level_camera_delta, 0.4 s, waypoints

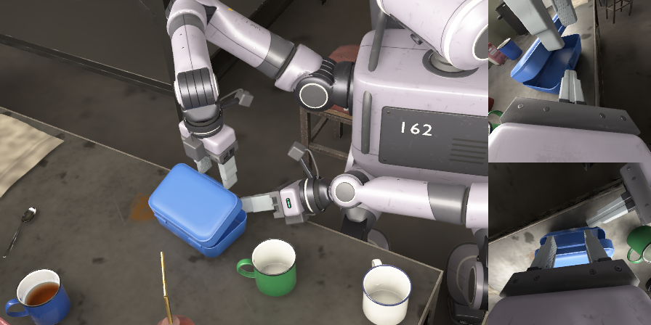R -135 850 840, 3 100 4, 75 0 -66, 55. L -85 912 809, -92 34 21, 37 54 76, 0. Camera 946, -7 70 71, 100 10 0

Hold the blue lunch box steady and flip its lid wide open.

R496490495503499498498 L504486503500499500501
